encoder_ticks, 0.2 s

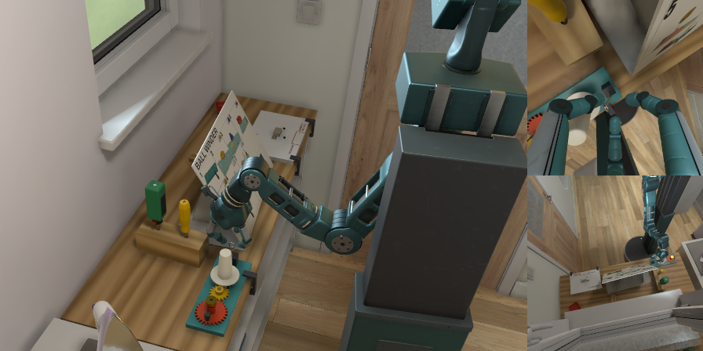R joints -86 18 109 6 -95 153, 130 418 920, 22 -8 -97, 36 -92 15, 38, tips 0 -27 152, 23 13 152, -24 14 152. Torso joints 704. Base. Camera -918 261 1927, 80 7 -60, 13 -99 6
1069,2256,3285,2113,969,3785,38,0,-27,152,23,13,152,-24,14,152,704,0,0,2048

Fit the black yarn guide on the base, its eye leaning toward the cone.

1073,2233,3386,2126,922,3784,39,0,-28,152,23,14,152,-24,14,152,704,0,0,2048
